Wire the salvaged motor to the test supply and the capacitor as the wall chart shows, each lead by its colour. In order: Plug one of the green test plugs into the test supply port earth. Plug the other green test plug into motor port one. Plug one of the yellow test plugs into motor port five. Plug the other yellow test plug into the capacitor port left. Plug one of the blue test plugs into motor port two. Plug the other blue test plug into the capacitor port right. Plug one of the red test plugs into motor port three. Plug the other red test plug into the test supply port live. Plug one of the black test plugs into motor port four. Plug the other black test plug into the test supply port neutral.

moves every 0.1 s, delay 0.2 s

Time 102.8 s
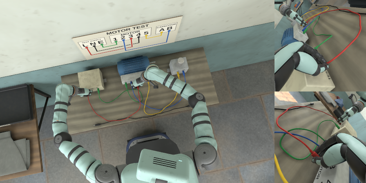C577 R491853342500600498403499476007t513530605i517549605m504549606e571801308 L411853329500600500402500480003t517468603i518454604m504451605e396793257

R500498505 Lt497494498
R499498505 Lt498493498
R499499505 Li500504498m500505498
R500499504t501513496
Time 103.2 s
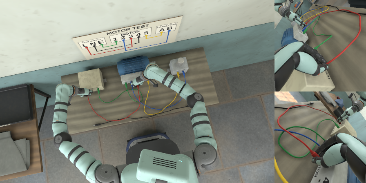C577 R490853344500600498403499475007t513529604i517549605m504549605e568800308 L411853329500600500402500480002t516468604i518455605m504451605e396793257

Lt497494498i500504499
Lt497495498i499503499
Lt497496499m500504499
Li500502499
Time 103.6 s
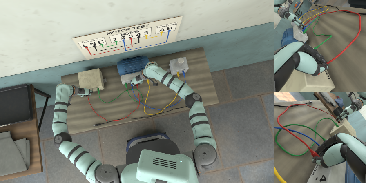C577 R490853346500600498403499475006t514530604i517550605m504549605e567800308 L411853329500600500402500480002t516468604i517455604m503451606e396793257

R501498501
R501499503 Lt497496499
R500499504 Lt497497499i500501500
R500499505 Lt497498499m500503499
R501499505t498511496i500491497 Lt497499499
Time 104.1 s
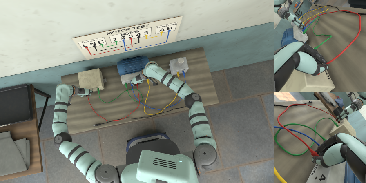C577 R490853347500600498403499475006t515530605i517550605m504549605e566800308 L411853329500600500402500480002t516468604i518455604m503451606e396793257

R501498504 Lt497500500i499500500
R500498503
Lt498498500i500501500
hold
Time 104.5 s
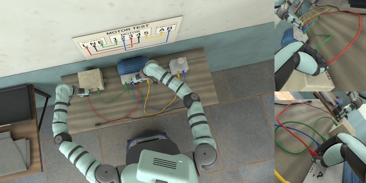C577 R490853348500600497403499475006t515530604i518549605m504549605e564800308 L411853329500600500402500480003t516469604i517455605m503451606e396793257

Lt497499499
Li500499500m500502499
Rt499506498i500496498m500498499 Lt497500500
Rt499500500i500500501m500499500
R501498500t500499500i500501500m500501500 Lt498497499i500502499m501503499
R501498499t500498500i500501500m500502500
R501499497t500498500i500502500m500502500 Lt497498499
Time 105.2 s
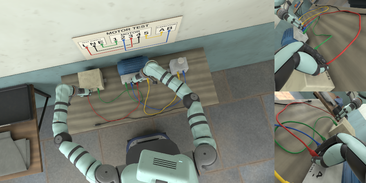C577 R490853348500600498403499475009t515529605i518551606m504550605e564800308 L411853329500600500402500480003t516469604i518454605m503451606e396793257

R502499493501502500500t500498500i500503500m500503500 Lt497498499
R502499488502503500500i500502500 Lt497496499i500503500
R503499484502503500500t499498500 Lt497495498i500503499m500504498
R503499486501503500500
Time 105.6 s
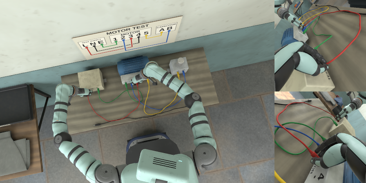C577 R490853346500600499402500478014t515526605i518553606m504553605e568800308 L411853329500600500402500480003t516468604i518455605m504451606e396793257

R502499493 Lt497496499
Rt499500500i499500500
Lt498494498i499503499
Rt499500500
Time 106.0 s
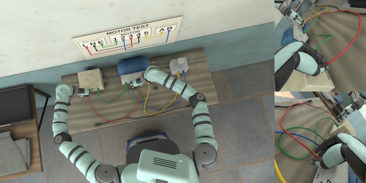C577 R490853342500600500402500481016t514525605i518554606m504553605e572801308 L411853329500600500402500480002t516468604i518455604m504451606e396793257

R501499499t499506500i500494500m500495500 Lt497495498
R501500499 Lt497496499i500503499
Rt500503499i500497499m500499499
Rt500507498i500495498m500498499
Rt500502500i500499500m500498500
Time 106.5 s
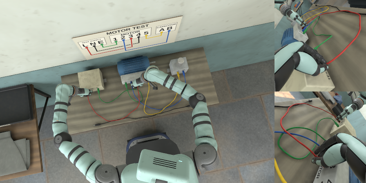C577 R491854342500600500402500480007t513529605i518548606m504550605e572801308 L411853329500600500402500480003t516468604i517455605m504451606e396793257

Rt500503499i500498500m500499500 Lm500503499
Rt500507498i500495499m500498499 Lt497496499i500502499
R501499500t501511496i499493497m500496498 Lt497497499
R501498502t501509497i499495498
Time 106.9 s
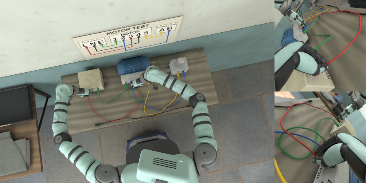C577 R491854342500600500402500480004t513531604i518547605m504550605e572801308 L411853329500600500402500480003t516468604i518455605m504451606e396793257

R501498504t500508497m500497499 Lm500503499
R501498506t500507498 Lt497498499i500501500
R501498507500500500500
R500499508
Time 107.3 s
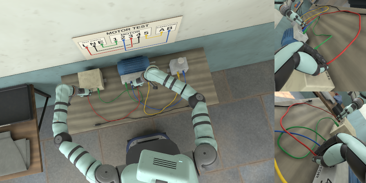C577 R491854343500600500402500480004t515532604i517547605m504549605e571801308 L411853329500600500402500480003t515468604i518455604m503451606e396793257

R500499508 Lt498497499i500502499
R500498509
R500498509t495506498i500495499 Lt498498499
R500499507i500496499 Li500501500
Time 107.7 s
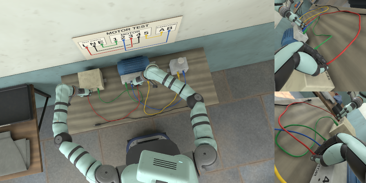C577 R490854345500600500402500480004t518532604i517547605m504549605e568801308 L411853329500600501402500480003t515469604i518455604m503451606e396793257

R500499506m500498499 Lt499497499
Rt494505498
R501499504t493504499 Lt499496499i500502499
R502499501t492505499i499496499m500499500
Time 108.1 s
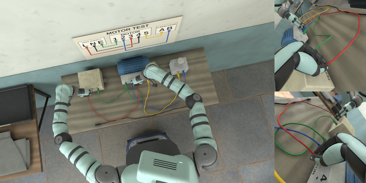C577 R490854346500600500402500480005t521531604i518548606m504549605e567801308 L411853329500600501402500480003t515469604i518455605m503451606e397794257

R503498498t491506498i500495498 Lt499496499
R502498497 Lt499495499i499503499
R502499497t494505498i500496498m500498499 Lm500504499
R501499497t495504499
